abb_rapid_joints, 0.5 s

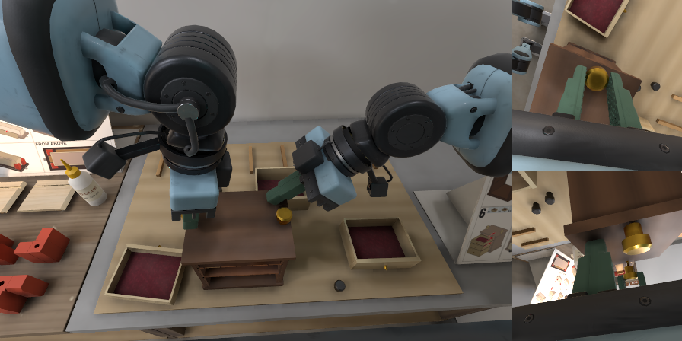R joints 129 47 -107 126 107 -39 161, 403 -49 191, 1 67 -75, -100 1 0, 0. L joints 142 19 -105 117 -67 87 11, 367 84 214, -3 23 -97, 99 16 0, 24. Torso joints 418. Base. Head -3 50. Camera 185 -4 521, 64 -3 -77, -5 -100 0
T_ROB_R: MoveAbsJ [129.4,46.9,-106.8,125.7,106.8,-38.8,160.6], vmax, fine, tool0;
T_ROB_R: g_MoveTo 0.0;
T_ROB_L: MoveAbsJ [142.3,19.5,-105.2,117.2,-67.2,87.4,10.5], vmax, fine, tool0;
T_ROB_L: g_MoveTo 24.1;
Set_torso [418.0];
Set_base [0.0,0.0,0.0];
Set_head [-3.0,50.1];

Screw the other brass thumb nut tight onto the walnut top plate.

T_ROB_L: MoveAbsJ [141.9,19.4,-105.4,117.2,-67.7,87.0,10.7], vmax, fine, tool0;
T_ROB_L: g_MoveTo 21.2;
Set_head [-3.1,50.1];
